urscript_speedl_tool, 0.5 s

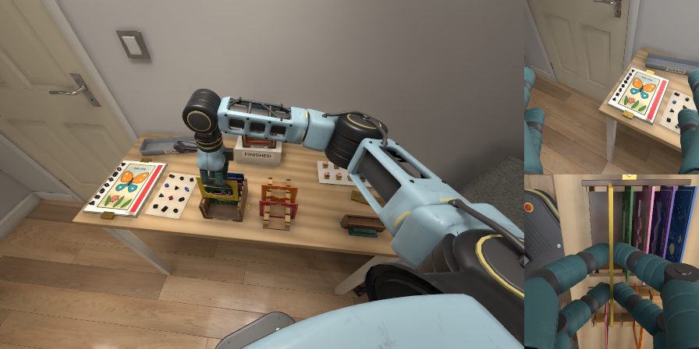R -127 434 359, -5 100 3, 10 -2 99, 0, tips 19 -7 131, 19 7 131, -19 7 130, -19 -7 130. L -514 175 87, -34 36 87, 93 -1 37, 112, tips 19 66 131, 19 -66 131, -19 -66 131, -19 66 131. Base. Head -24 49. Camera 1419, 0 75 66, 100 0 0

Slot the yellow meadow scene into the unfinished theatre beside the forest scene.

speedl(in_tool([-0.006, -0.001, 0.036, 0.00, -0.02, 0.00]), a=5) # right
rq_move(255) # right
set_thumb([0.000, 0.000, 0.000]) # right
set_index([0.000, 0.000, 0.000]) # right
set_middle([0.000, 0.000, 0.000]) # right
set_ring([0.000, 0.000, 0.000]) # right
speedl(in_tool([0.000, 0.000, 0.000, 0.00, 0.00, 0.00]), a=5) # left
rq_move(0) # left
set_thumb([0.000, 0.000, 0.000]) # left
set_index([0.000, 0.000, 0.000]) # left
set_middle([0.000, 0.000, 0.000]) # left
set_ring([0.000, 0.000, 0.000]) # left
set_base([0.000, 0.000, 0.000])
set_head([0.00, 0.00])
